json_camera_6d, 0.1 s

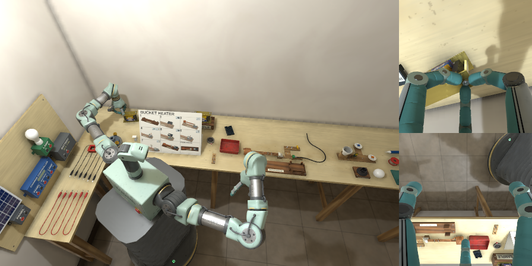R 236 273 1122, 2 64 77, -79 -46 40, 142, tips 0 -82 147, 71 41 147, -71 41 147. L -591 -150 1725, 2 63 77, -100 8 -3, 13, tips 0 14 133, 13 -7 133, -12 -7 132. Base. Camera 1300, -2 -64 -77
{"right": {"position": [0.236, 0.273, 1.122], "rotation": [-0.610, 0.618, -0.496, -0.793, -0.460, 0.400], "gripper": 0.142, "thumb": [0.000, -0.082, 0.147], "index": [0.071, 0.041, 0.147], "middle": [-0.071, 0.041, 0.147]}, "left": {"position": [-0.591, -0.150, 1.725], "rotation": [0.079, 0.770, -0.633, -0.997, 0.076, -0.033], "gripper": 0.013, "thumb": [0.000, 0.014, 0.133], "index": [0.013, -0.007, 0.133], "middle": [-0.012, -0.007, 0.132]}, "base": [0.000, 0.000, 0.000]}

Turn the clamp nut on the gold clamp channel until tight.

{"right": {"position": [0.237, 0.273, 1.122], "rotation": [-0.610, 0.618, -0.497, -0.793, -0.461, 0.399], "gripper": 0.142, "thumb": [0.000, -0.082, 0.147], "index": [0.071, 0.041, 0.147], "middle": [-0.071, 0.041, 0.147]}, "left": {"position": [-0.591, -0.150, 1.725], "rotation": [0.689, 0.550, -0.473, -0.725, 0.542, -0.425], "gripper": 0.012, "thumb": [0.000, 0.014, 0.133], "index": [0.013, -0.007, 0.133], "middle": [-0.012, -0.007, 0.132]}, "base": [0.000, 0.000, 0.000]}
